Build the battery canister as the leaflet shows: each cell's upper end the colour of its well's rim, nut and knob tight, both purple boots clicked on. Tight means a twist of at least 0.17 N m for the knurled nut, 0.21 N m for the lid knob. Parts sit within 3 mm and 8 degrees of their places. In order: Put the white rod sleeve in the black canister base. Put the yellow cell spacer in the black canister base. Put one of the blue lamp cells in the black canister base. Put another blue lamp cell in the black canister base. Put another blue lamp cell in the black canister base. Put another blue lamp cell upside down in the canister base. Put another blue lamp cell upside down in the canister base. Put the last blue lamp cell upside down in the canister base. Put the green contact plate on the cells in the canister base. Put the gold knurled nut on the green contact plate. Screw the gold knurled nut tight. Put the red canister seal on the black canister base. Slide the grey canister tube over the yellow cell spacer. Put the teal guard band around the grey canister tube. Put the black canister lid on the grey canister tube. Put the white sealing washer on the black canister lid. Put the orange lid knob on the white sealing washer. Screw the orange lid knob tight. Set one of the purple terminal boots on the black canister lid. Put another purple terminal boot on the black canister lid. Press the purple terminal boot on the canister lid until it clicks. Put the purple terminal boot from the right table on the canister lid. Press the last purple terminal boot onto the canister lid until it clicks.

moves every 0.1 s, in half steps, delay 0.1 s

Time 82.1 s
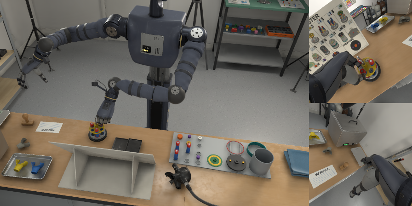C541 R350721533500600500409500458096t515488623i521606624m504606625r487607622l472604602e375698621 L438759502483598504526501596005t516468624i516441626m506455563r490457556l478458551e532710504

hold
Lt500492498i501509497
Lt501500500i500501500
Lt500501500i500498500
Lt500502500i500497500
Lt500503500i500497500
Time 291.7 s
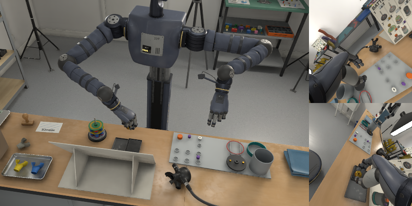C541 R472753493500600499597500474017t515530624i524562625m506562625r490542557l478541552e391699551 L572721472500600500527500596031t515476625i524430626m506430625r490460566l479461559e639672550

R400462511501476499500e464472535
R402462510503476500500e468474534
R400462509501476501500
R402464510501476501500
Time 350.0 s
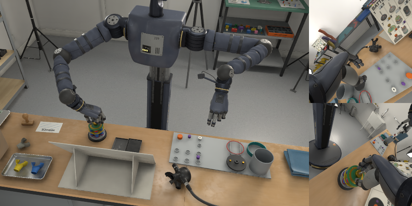C541 R431754498500600500599500517027t514525624i524568625m506568625r490540564l479538557e383699563 L572721473500600500527500596031t515476625i524430626m506430625r490460566l479461559e639672550

R501500501l500500502
R500500503
Rl500501501
Ri500501501
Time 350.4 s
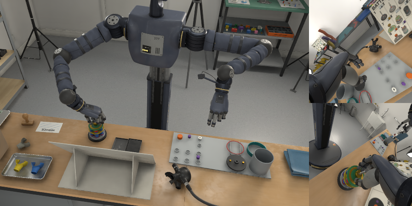C541 R432754498500600500599500517028t515525625i524568625m506569626r490540566l479538559e383700564 L572721472500600500527500596031t515476625i524430626m506430625r490460566l479461559e639672550

R499500501t500505500i500498501m500496500
Rt500507500i500496501m500494500
Ri500494500
Ri500493500m500494500
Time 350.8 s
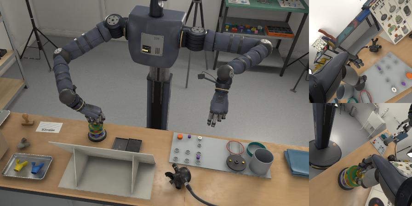C541 R431754498500600500599500517021t515529625i524565626m506564626r490540566l479539559e383700564 L572721472500600500527500596031t515476625i524430626m506430625r490460566l479461559e639672550

R500500500500504500500t500500499i500493499m500499499
R500502500500528500500t501507498i499496499m500496498
R497504500500558500500t502522493i498491497m500491496r500500498l500500498
R497504500500574500500t504533487i497486495m499486494r500500497
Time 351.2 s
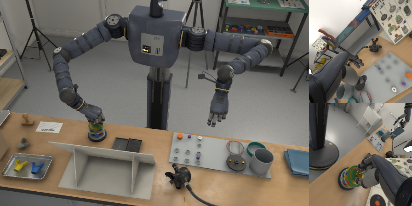C541 R432754498500600500600500502018t514529625i524561626m506563625r490540566l479539559e382700566 L572721472500600500527500596031t515476625i524430626m506430625r490460566l479461559e639672550

R497504500500576500500t506538483i496482493m499482492l501500497e471486555
R499502499499576501500t508536483i496482492m499481491r500500497
R500502497499572501500t510535484r500500497l501501498
R500502497499546499500t512535484l500500498
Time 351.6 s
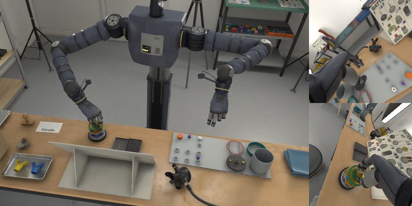C541 R432754498499600500585501447014t509532624i524560625m506563626r491540562l479539556e376697578 L572721473500600500527500596031t515476625i524430626m506430625r490460566l479461559e639672550

R497502497499518499500r500500497l500500498
Rt515536483i496484493l500500498
Rt516536483r500500497l500501498
R499500499500500500500
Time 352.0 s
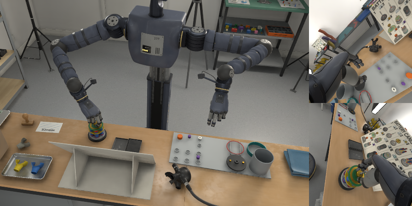C541 R432754498500600500577499436014t508532624i524560625m506563626r491540559l479540554e375697581 L572721473500600500527500596031t515476625i524430626m506430625r490460566l479461559e639672550

hold
Rt516536483r499501499l500501498
hold
R500500500
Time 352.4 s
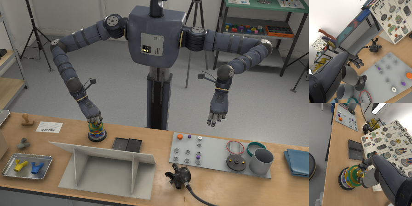C541 R432754498501600500577499436014t510532624i524560625m506563626r490540557l479541552e375696582 L572721472500600500527500596031t515476625i524430626m506430625r490460566l479461559e639672550

Rt516536483i497482493r500502499l500501499
hold
hold
Rt506535483m500480490r500501499
hold
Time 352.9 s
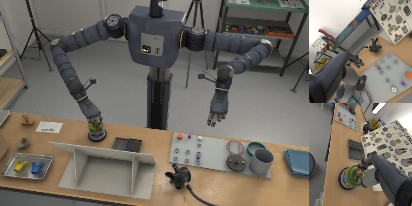C541 R432754498501600500577499436013t519533624i526559625m506563626r490542556l478542551e375696582 L572721472500600500527500596031t515476625i524430626m506430625r490460566l479461559e639672550

R500500500500502500500t503522492i497490496m499487495
R499502499500506500500t501504499i499498500m498496499r500500501
R497502497501496501500t500499500i500502500m498500500
R497500497501462501500t501498500i500503500m499502500
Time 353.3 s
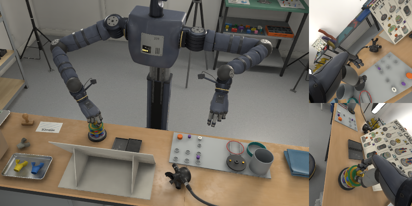C541 R432754498501600499576499435015t518531625i526560625m506564626r490543556l478542550e375696582 L572721472500600500527500596031t515476625i524430626m506430625r490460566l479461559e639672550

R497500497501434501500t501497500i500503500m499503500
R499498499500422500500t500494500i500506500m499506500r500499501l500499501
R500498500500420500500t498495500i499506500m500505500r500500503l500499503
R501498499500422500500t497497500i498505500m501501500r500498505l501497504
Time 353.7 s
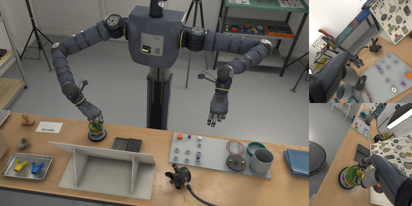C541 R431754498500600500596500472023t519528625i526564626m505568626r490542557l478542551e378698574 L572721472500600500527500596031t515476625i524430626m506430625r490460566l479461559e639672550

R501498499500434500500i498502500m501498499r500499504l501498505
R501498501501464499500t498500500l500499503
Rr500500502l500500502
Ri500499500r500500502l500500502
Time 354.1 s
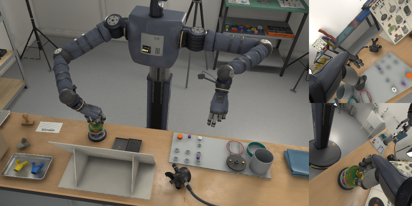C541 R432754498500600500599500517029t516525625i524569625m506569625r490541561l479539556e383700564 L572721472500600500527500596031t515476625i524430626m506430625r490460566l479461559e639672550

hold
Rt500506500i500495500m500495500r500499503l501500503
Ri500495500
Rt500506500i500494500m500495500
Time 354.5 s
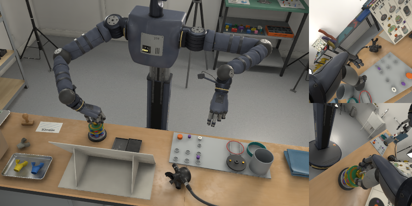C541 R431754498500600500598500517026t515526625i524567626m506567625r490541564l479539558e383700564 L572721473500600500527500596031t515476625i524430626m506430625r490460566l479461559e639672550

R499500499t499500500i500494500m500495500
R500500500499512501500i500494500m500501500
R500504500499542501500t500512497i499495498m500495498l500500499e478492536
R497504500500566500500t502526491i498490496m499490495r500500498l500500498
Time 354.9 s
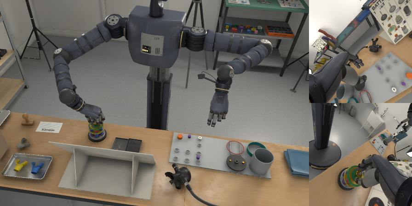C541 R432754498500600500599500514019t515528625i525562626m506563626r490540566l479539560e382700565 L572721472500600500527500596031t515476625i524430626m506430625r490460566l479461559e639672550

R497504500500574500500t505536484i497485493m499484492r500500497l500500497
R499504499500576500500t507537483i496484493m499482491
R499502496499576499500t508534484r500500497l501500497
R499502496499564499500t511534485i496485494m499480491r500500497
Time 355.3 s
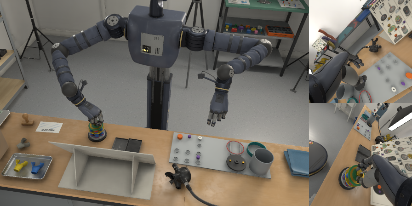C541 R431754499500600500592501461014t510533623i525560625m506564625r491540563l479539557e377698576 L572721473500600500527500596031t515476625i524430626m506430625r490460566l479461559e639672550

R497500497500534500500t513534485i497484494l501501498
R497500497500510500500t516534485r500500497l500500498
hold
Rt517534484r499501497l500500498
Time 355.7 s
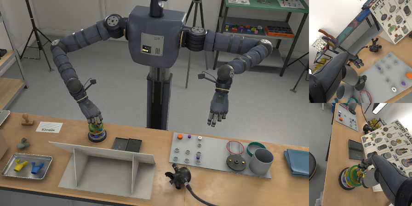C541 R432754498501600500577500436013t507533623i525559625m505564625r491540560l479540554e375697581 L572721473500600500527500596031t515476625i524430626m506430625r490460566l479461559e639672550

Rt510521492i497490496m501489495r500500499
Rt501503499i499498499m501499499r500500501l500500501
R500502500t499498500i499500500m500502500
R499502501t499497500i499502500m500503500
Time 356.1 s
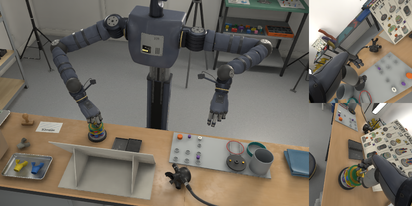C541 R431754498500600500577500436014t509533623i526561625m505564625r491540558l479540553e375697581 L572721472500600500527500596031t515476625i524430626m506430625r490460566l479461559e639672550

Rt500497500i500503500m500504500
Rt502493500i500506499m500506500r500500501l501500501
Rt504493501i499507500m501507500r500500503l500500502
Rt505495501i498507500m501503500r500500504
